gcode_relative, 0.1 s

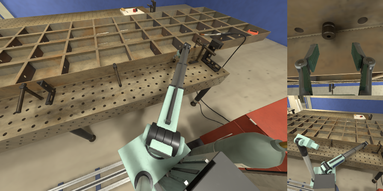R 712 -831 113, 48 -19 -85, 38 92 1, 60. Base. Camera 16 130 823, 49 -32 -81, -55 -84 0

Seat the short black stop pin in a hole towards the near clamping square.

G91 G1 X5.0 Y-2.8 Z-9.5
